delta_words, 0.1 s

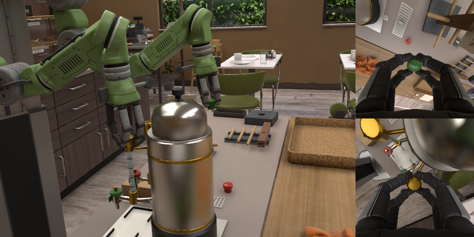R -136 297 818, 5 100 1, 62 -2 -79, 4, tips 19 -12 148, 18 9 148, -18 7 147, -18 -5 147. L 90 290 1108, 14 99 2, -12 0 99, 6, tips 19 10 145, 18 -12 145, -18 -11 146, -18 9 146. Base. Camera 1331, -1 29 96, 100 5 0

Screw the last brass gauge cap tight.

R away 2 tipaway 1 cw 18 close 4t498503498i500499499m500501500r500495500 L right 0 close 6t498492496i502513494m502513495r502487494 B500500500
